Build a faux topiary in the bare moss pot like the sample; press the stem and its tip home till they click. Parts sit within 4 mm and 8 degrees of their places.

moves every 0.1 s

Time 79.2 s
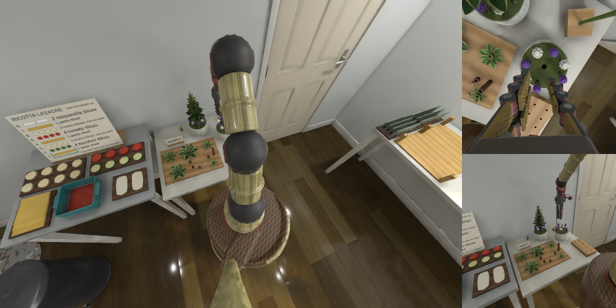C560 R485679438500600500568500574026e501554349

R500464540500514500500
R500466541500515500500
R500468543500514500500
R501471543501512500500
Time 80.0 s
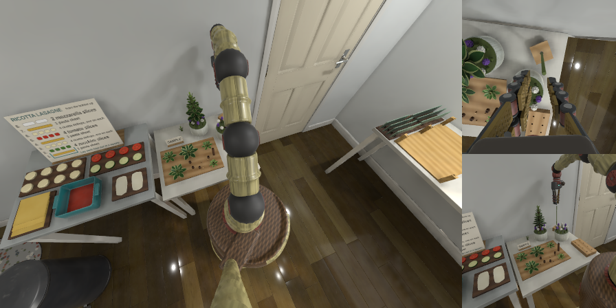C560 R485659472500600499587500549026e500571368

R500507514
R500508505
R500504500
R500501498
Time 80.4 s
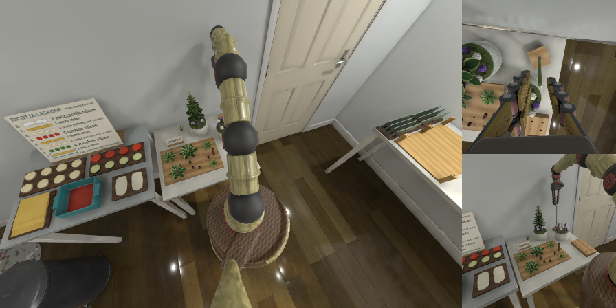C560 R485662475500600500587500549026e500576372

hold
hold
hold
R501502498
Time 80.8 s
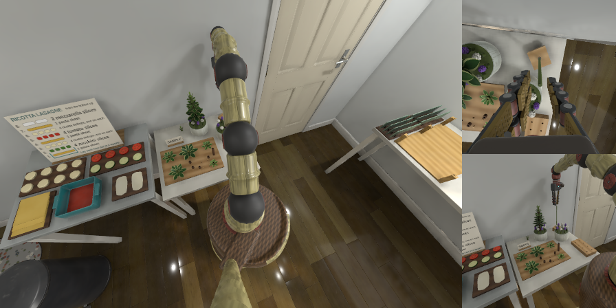C560 R485662476500600500587500549026e500576372

R501506498
R502513498
R501520499
R501529499
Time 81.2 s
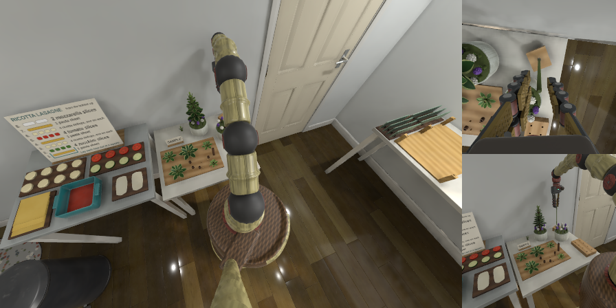C560 R485672476500600500587500549026e500579374

R500534498
R500537498
R500538498
R501536498
